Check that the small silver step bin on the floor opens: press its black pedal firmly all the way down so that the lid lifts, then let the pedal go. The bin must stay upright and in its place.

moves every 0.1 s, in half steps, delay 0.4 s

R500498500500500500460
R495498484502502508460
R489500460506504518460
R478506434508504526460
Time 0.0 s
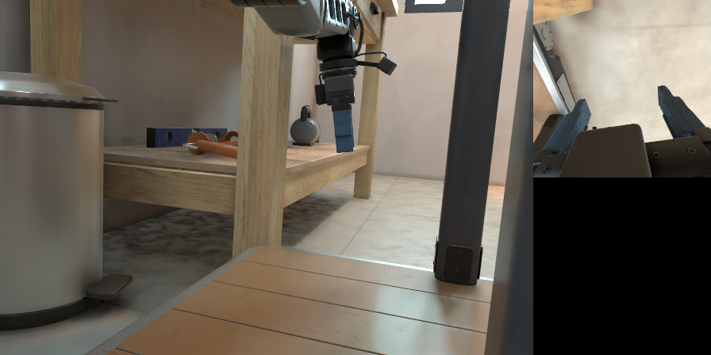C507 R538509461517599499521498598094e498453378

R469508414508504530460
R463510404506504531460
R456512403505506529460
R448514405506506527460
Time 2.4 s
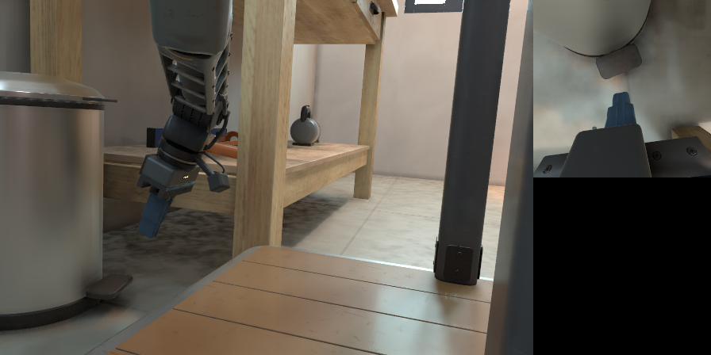C507 R451548432464593511531500595000e483455344

hold
hold
hold
hold
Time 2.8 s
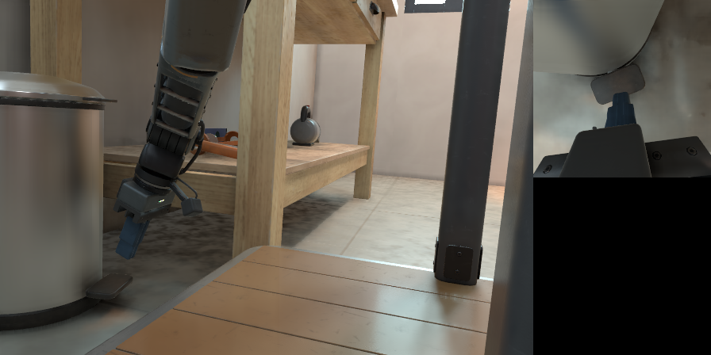C507 R442558436464593512531500595000e486456357

hold
hold
R500494500
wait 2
R498500501
R487514501
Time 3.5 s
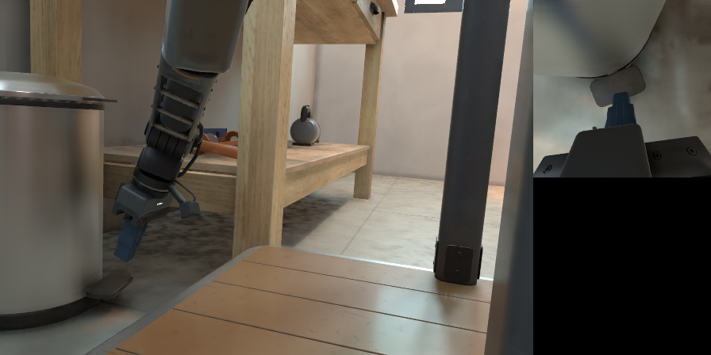C507 R441559436464593512531500595000e486456358

R475530501
R479536500
R487534501
R493526500
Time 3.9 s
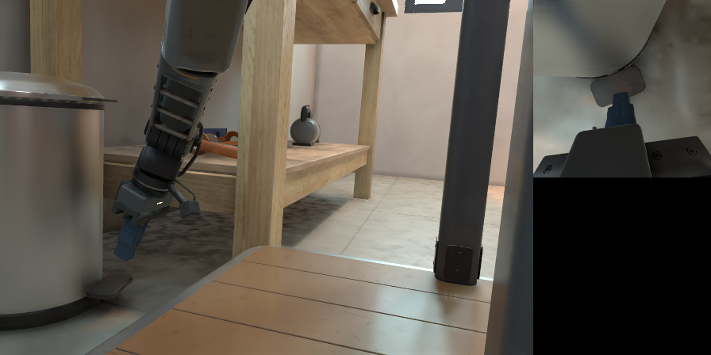C507 R441559437464593512531500595000e486456358

R500518500
R502514499
R501514502
R500520500
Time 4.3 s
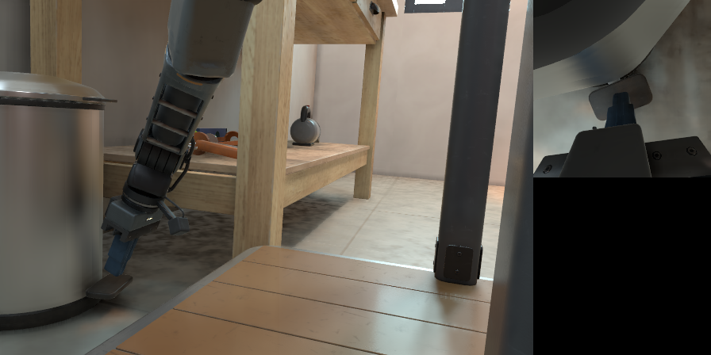C507 R437567437464593512531500595000e487455367

R501524502
R500526500
R501526502
R501522502
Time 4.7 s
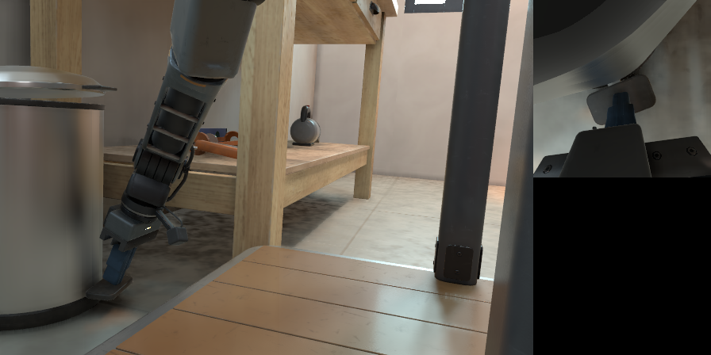C507 R437570436464592511531500595000e487454371

R503516501
R503508501
hold
hold
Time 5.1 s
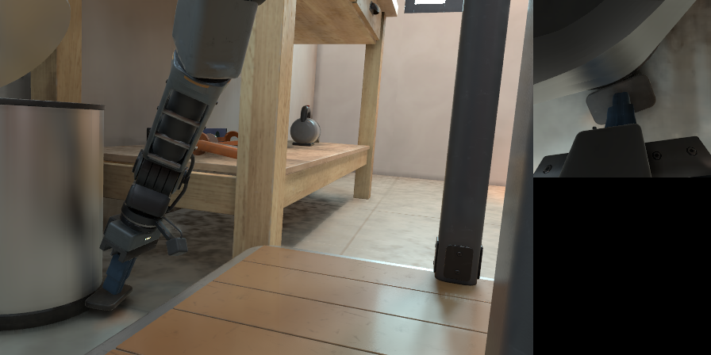C507 R437575436464592511531501595000e487453377

R500500500
R500492500
R500480500
R499470498
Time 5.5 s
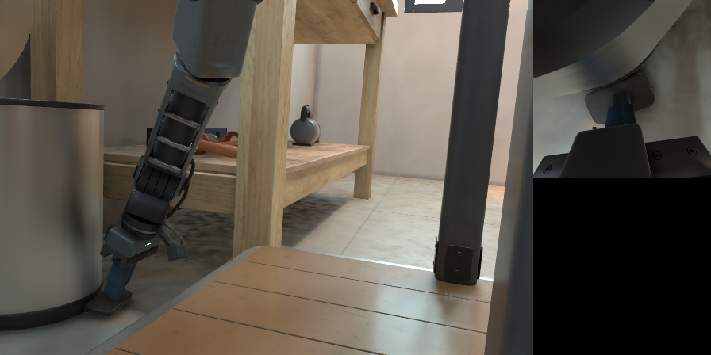C507 R437576437464592511531501595000e486453380

R499468498500500500540
R500466500500500500540
R500460500500500500540
R507454496500500500540
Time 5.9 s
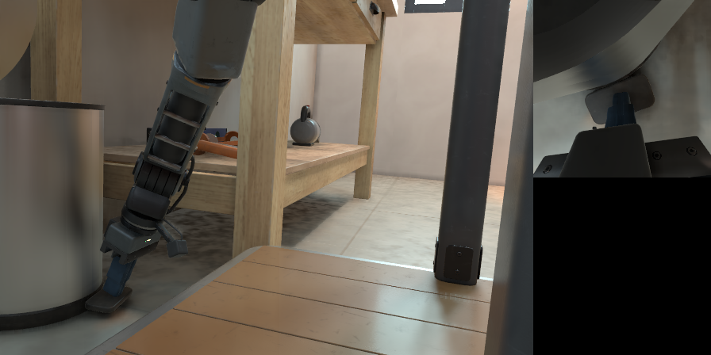C507 R437574437464593511531500595000e487453377

R516450491500500500540
R524446486500500500540
R534444483500500500540
R544448480500500500540e481498430
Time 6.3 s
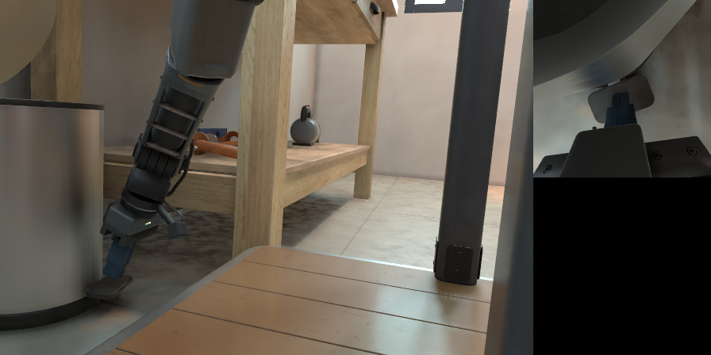C507 R437566437464593511531500595004e487455368

R547452478500500500540
R546456476500500500540
R543462478500500500540
R536470482
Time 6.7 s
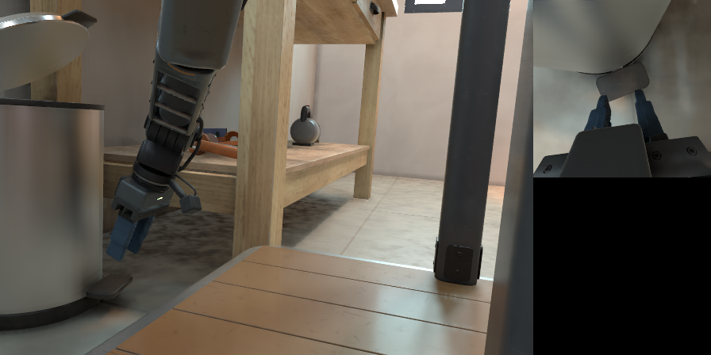C507 R443555433464593511531500595040e486456354

R527478487
R514488492
hold
hold
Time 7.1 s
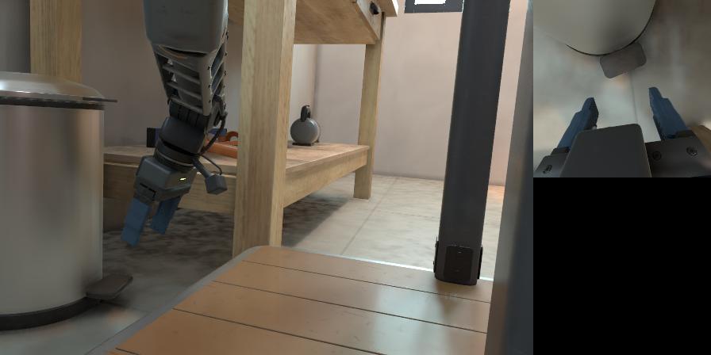C507 R453546429464593512531500595076e482455342

hold
hold
hold
hold
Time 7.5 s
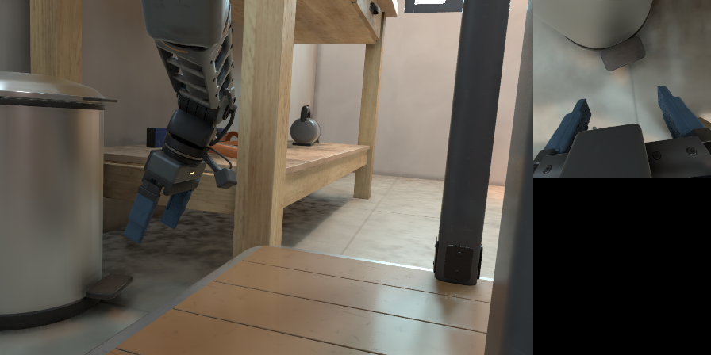C507 R456544427464593511531500595093e482454339

hold
hold
hold
hold
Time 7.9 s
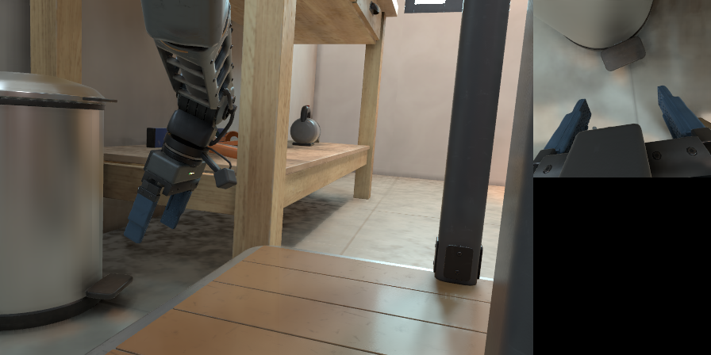C507 R456544427465593511531500595093e482454339

hold
hold
hold
hold
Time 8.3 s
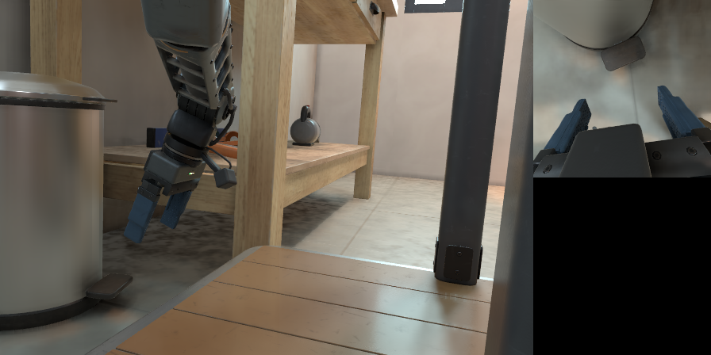C507 R456544427465593511531500595093e482454339

done
